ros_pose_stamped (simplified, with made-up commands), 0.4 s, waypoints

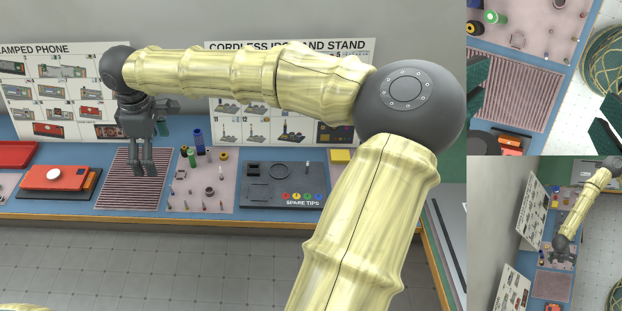R 532 256 164, -1 1 -100, -89 -45 0, 112. Camera 181 -227 755, 54 39 -74, 52 -85 -7
pose: {position: {x: 0.5318, y: 0.2556, z: 0.1636}, orientation: {x: -0.851, y: 0.525, z: 0.004, w: 0.002}}
gripper: {position: 0.1117}

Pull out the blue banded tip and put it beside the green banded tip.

finished: true
